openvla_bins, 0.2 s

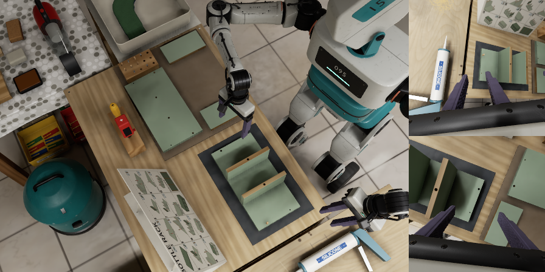R 105 -44 1610, -2 51 86, -67 -65 37, 106. L 393 253 1378, -46 29 84, -64 -76 -8, 44. Base. Camera 1628, -5 -39 -92

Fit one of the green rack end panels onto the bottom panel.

116 98 159 138 141 144 212 128 128 128 128 128 128 87 128 128 128
